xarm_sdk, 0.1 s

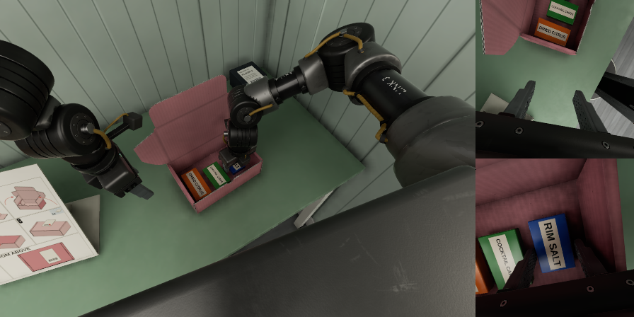R 490 -153 19, 17 4 -98, 26 -97 0, 60. L 396 103 236, 5 -17 -98, -94 -35 1, 60. Base. Head -20 58. Camera 115 -24 686, 50 -18 -85, -35 -94 0
right.set_servo_cartesian([490.4, -152.6, 19.0, 179.9, -10.0, 15.0])
right.set_gripper_position(466)
left.set_servo_cartesian([395.5, 103.5, 236.4, 179.4, -9.9, -69.7])
left.set_gripper_position(465)
base.move(0.0, 0.0, 0.0)
head.move(-20.3, 57.9)

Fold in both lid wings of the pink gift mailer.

right.set_servo_cartesian([489.6, -152.2, 31.8, 179.9, -10.1, 15.0])
right.set_gripper_position(512)
left.set_servo_cartesian([395.6, 103.5, 236.5, 179.4, -9.9, -69.7])
base.move(0.1, 0.0, 0.0)
head.move(-20.2, 57.9)
